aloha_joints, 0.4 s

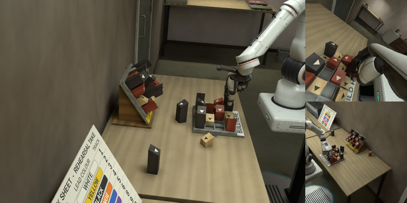R joints -32 -1 137 -56 85 121, 370 47 108, 3 -1 -100, -9 -100 1, 35, tips 21 37 177, 34 93 179, 9 94 178, -14 61 79, -31 59 72. Torso joints 508. Base. Camera 724 1580 814, 1 -90 -44, -100 -4 6
[-0.562, -0.018, 2.388, -0.982, 1.476, 2.120, 0.26, 0.021, 0.037, 0.177, 0.034, 0.093, 0.179, 0.009, 0.094, 0.178, -0.014, 0.061, 0.079, -0.031, 0.059, 0.072, 0.508, 0.000, 0.000, 0.000]

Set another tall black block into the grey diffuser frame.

[-0.563, -0.034, 2.385, -0.986, 1.496, 2.102, 0.31, 0.021, 0.032, 0.177, 0.034, 0.099, 0.179, 0.009, 0.099, 0.178, -0.014, 0.061, 0.080, -0.030, 0.059, 0.073, 0.508, 0.000, 0.000, 0.000]
